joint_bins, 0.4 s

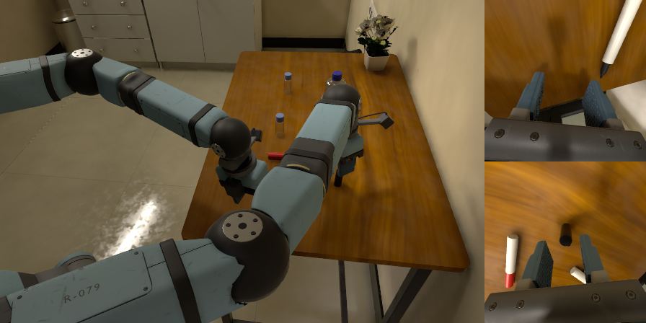R joints 88 15 -96 44 -93 78 -136, 844 -210 76, 14 -4 -99, -26 -97 0, 38. L joints 84 -4 -92 69 78 -78 97, 625 -158 65, 15 -11 -98, 38 -91 16, 52. Torso joints 140. Camera 346 -556 642, 40 60 -69, 80 -59 -5

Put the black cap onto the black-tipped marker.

119 125 126 120 126 119 125 103 128 128 128 129 128 128 128 141 128
